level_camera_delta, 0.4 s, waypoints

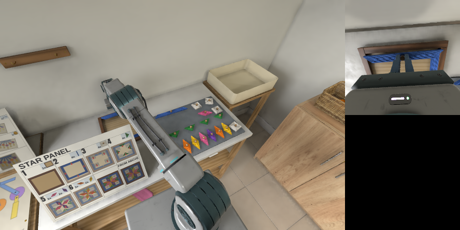R -347 747 696, -6 99 12, 89 -1 46, 11. Base. Camera 797, 0 75 66, 100 0 0

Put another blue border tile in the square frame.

R500516503500500500489 B500500500
